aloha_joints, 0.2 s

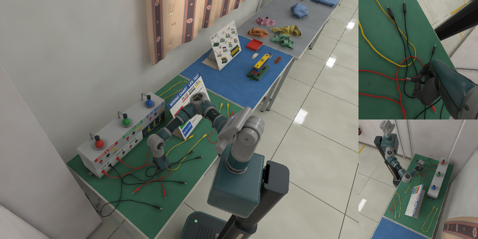R joints 70 47 -96 110 -98 75 63, 431 -125 55, 45 8 -89, -89 7 -44, 1, tips 18 35 106, 19 57 108, 7 45 63, -10 43 56, -22 42 51. Torso joints 748. Base. Camera 135 476 1249, 19 -62 -76, -94 -35 5
[1.226, 0.829, -1.676, 1.913, -1.709, 1.306, 1.101, 0.01, 0.018, 0.035, 0.106, 0.019, 0.057, 0.108, 0.007, 0.045, 0.063, -0.010, 0.043, 0.056, -0.022, 0.042, 0.051, 0.748, 0.000, 0.000, 0.000]

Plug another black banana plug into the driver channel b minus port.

[1.249, 0.789, -1.689, 1.874, -1.741, 1.335, 0.961, 0.00, 0.019, 0.039, 0.104, 0.020, 0.052, 0.106, 0.007, 0.044, 0.063, -0.010, 0.043, 0.056, -0.021, 0.041, 0.051, 0.748, 0.000, 0.000, 0.000]
